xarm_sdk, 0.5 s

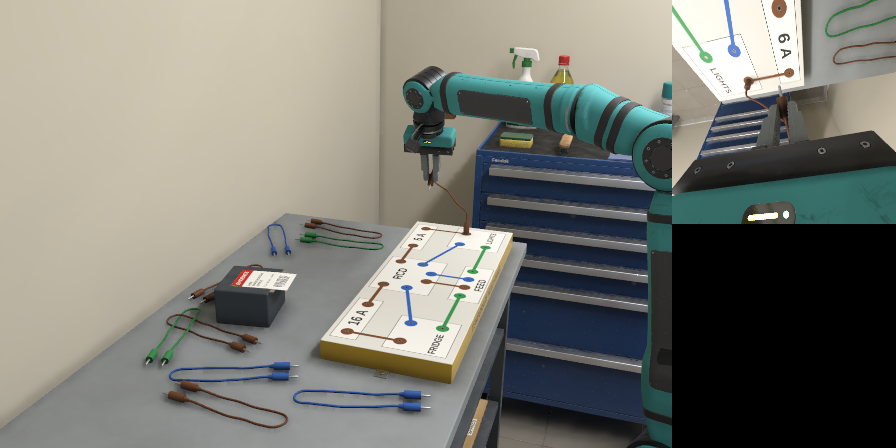R 444 -538 190, -12 -30 -95, 93 -36 0, 12. Base. Camera 721 1123 703, -3 -93 -35, -100 4 -1
arm.set_servo_cartesian([444.0, -537.7, 190.2, -179.8, 18.7, 69.0])
arm.set_gripper_position(96)
base.move(0.0, 0.0, 0.0)

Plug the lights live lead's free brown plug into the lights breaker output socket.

arm.set_servo_cartesian([441.9, -594.7, 161.5, -179.6, 53.1, 53.6])
arm.set_gripper_position(0)
base.move(-0.2, 0.2, 0.0)
